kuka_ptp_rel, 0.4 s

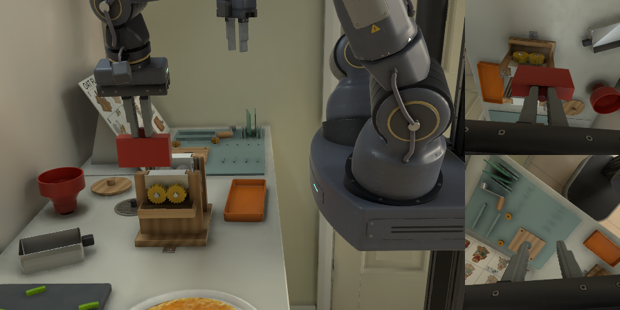R joints 2 -4 -8 106 -21 76 -44, 336 -345 1144, 0 -1 -100, -63 78 0, 39. L joints -9 28 1 92 -7 61 -76, 488 131 1072, 1 -25 -97, 100 2 1, 12. Torso joints 578. Base. Camera 288 909 1304, 5 -94 -34, -100 -4 -4

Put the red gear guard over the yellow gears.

R: PTP_REL {A1 0.00, A2 0.07, A3 0.00, A4 -0.02, A5 0.00, A6 -0.03, A7 0.01}
L: PTP_REL {A1 2.00, A2 -1.36, A3 0.09, A4 7.46, A5 0.05, A6 -6.17, A7 -2.19}
L: GRIP(8.9)
